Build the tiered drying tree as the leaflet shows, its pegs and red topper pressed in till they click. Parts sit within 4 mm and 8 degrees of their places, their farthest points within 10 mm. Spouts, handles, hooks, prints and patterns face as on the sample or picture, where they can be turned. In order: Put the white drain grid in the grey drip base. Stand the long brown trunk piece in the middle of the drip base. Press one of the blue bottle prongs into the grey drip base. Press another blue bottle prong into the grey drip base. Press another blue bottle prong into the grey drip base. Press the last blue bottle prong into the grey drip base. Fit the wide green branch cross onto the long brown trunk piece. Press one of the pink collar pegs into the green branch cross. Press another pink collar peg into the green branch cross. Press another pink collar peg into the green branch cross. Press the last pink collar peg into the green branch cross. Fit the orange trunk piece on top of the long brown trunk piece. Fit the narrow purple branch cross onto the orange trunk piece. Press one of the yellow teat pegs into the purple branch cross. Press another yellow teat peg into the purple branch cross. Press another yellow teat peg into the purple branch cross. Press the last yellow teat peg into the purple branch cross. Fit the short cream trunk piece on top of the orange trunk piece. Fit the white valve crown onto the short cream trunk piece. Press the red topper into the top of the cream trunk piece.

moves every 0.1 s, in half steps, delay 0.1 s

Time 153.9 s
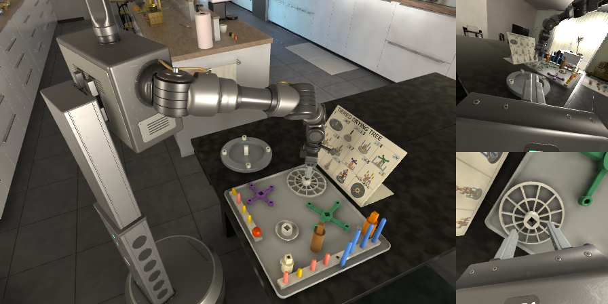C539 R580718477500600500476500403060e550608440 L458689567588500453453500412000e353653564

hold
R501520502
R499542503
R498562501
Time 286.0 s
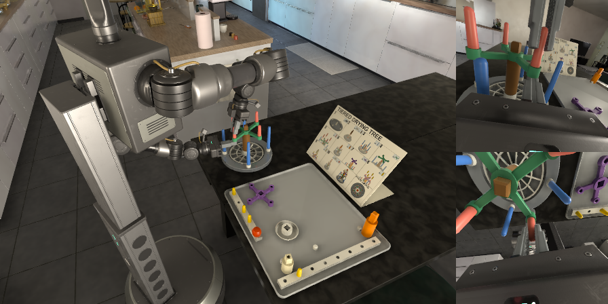C539 R499688516477597488548500413012e534592475 L501702517598498521521500402000e377674491

R504536500
R504526500 L504476498501500493500
R504516498501502497500 L504484498500502496500
R502508499 L504490498499502498500
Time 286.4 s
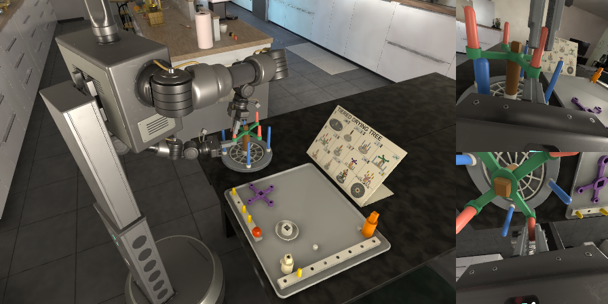C539 R499688517477597487549500413012e533592475 L501702517598499521521500402000e377674491

R502502499 L502494499500502500500
R500502500500502500500 L502496499
hold
hold
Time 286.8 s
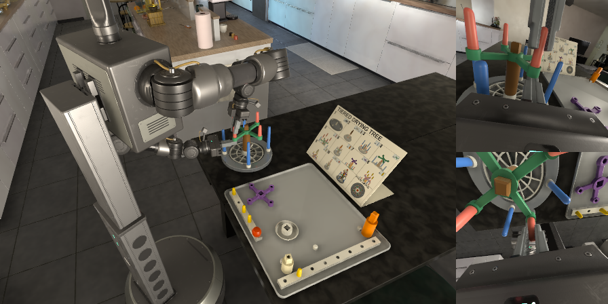C539 R499688517478597488547500412012e534592475 L502702517598500520520500402000e377674491

R500502500 L500506500500500500500
R500500500500500500526 L500512500
hold
hold
hold
